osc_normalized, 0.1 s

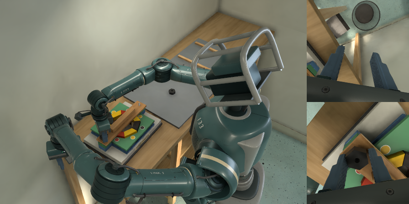R 518 58 115, 0 1 -100, 70 -71 -1, 36. L 523 277 200, 0 0 -100, 79 61 0, 44. Base. Camera 6 758 1139, 27 -66 -70, -93 -38 0

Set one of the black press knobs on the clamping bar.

[0.000, 0.000, 0.000, 0.000, 0.000, 0.000, 0.20, 0.000, 0.000, 0.000, 0.000, 0.000, 0.000, 0.19, 0.000, 0.000, 0.000]
